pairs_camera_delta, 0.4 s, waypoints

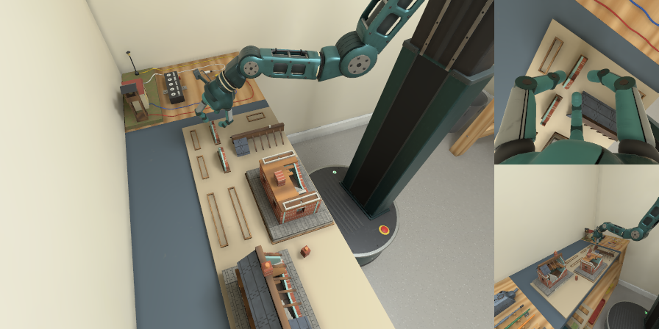R -105 -154 883, -22 42 88, 92 -21 33, 40, tips 0 -28 152, 25 14 153, -24 14 153. Base. Camera 705, -4 -60 -80

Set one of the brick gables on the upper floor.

position x=-1 y=-1 z=+3 rotation rx=+0.5 ry=+0.7 rz=+0.8 grip=-1 thumb thumb_x=+0 thumb_y=+0 thumb_z=+0 index index_x=+0 index_y=+0 index_z=+0 middle middle_x=+0 middle_y=+0 middle_z=+1 | base forward=+0 left=+0 turn_left=+0.0
